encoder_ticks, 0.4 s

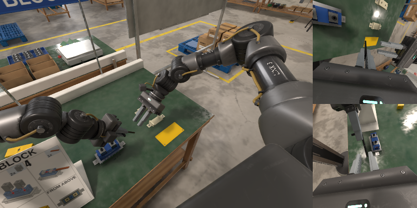R joints 97 43 -125 100 -20 35 -124, 498 -156 1006, -17 75 -64, 98 22 0, 22. L joints 83 15 -94 108 -47 -17 5, 474 -81 1006, 14 -61 -78, 14 -77 63, 5. Torso joints 813. Head -29 46. Camera 121 -38 1510, 61 -33 -72, -48 -88 0
3154,2535,624,3183,1821,2442,633,22,2987,2215,975,3273,1510,1860,2106,5,813,1722,2569

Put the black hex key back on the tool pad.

3154,2535,624,3183,1821,2442,633,22,2977,2223,980,3278,1521,1856,2112,0,813,1724,2568
